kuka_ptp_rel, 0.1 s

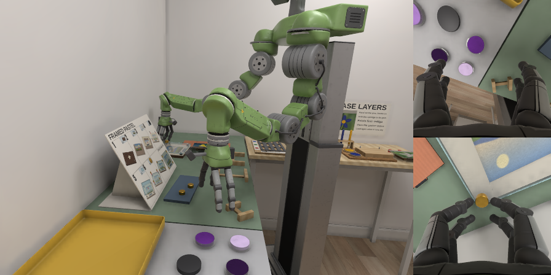R joints 34 38 12 45 143 111 62, 561 -529 50, 5 -5 -100, 67 74 0, 30, tips 19 -23 147, 18 23 147, -18 22 147, -18 -22 147. L joints 31 -24 78 61 63 -152 133, 411 392 139, 0 0 -100, 17 -98 0, 126, tips 18 74 147, 18 -74 147, -18 -74 147, -18 74 147. Torso joints 735. Base. Camera 549 1036 478, -16 -95 -26, -99 15 4

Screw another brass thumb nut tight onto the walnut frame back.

R: PTP_REL {A1 0.09, A2 -0.50, A3 1.05, A4 -0.61, A5 0.98, A6 0.24, A7 -12.80}
R: GRIP(30.1)
